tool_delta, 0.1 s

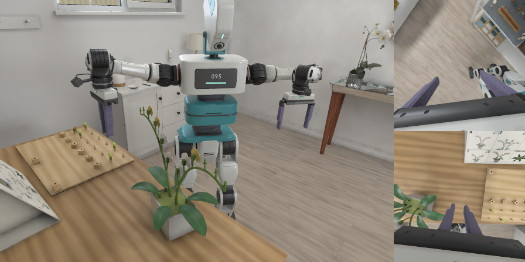R -317 406 836, -2 100 -1, -64 -1 77, 28. L 471 496 1113, 0 100 0, -99 0 -14, 128. Base. Camera 713, 1 43 90, 100 -2 0

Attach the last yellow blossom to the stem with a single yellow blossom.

R500501500500500501500 L500500500500500500500 B500500431
